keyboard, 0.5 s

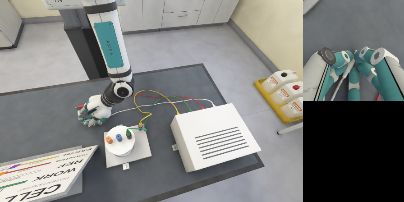R -243 570 237, -68 69 -23, -10 23 97, 16, tips 0 -15 147, 14 -5 147, 9 12 147, -10 15 148, -16 -7 148. Base. Camera 1444, 6 86 51, 100 -6 0

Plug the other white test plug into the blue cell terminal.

> r30 x3 ring 0 -2 -1 little 1 2 -1
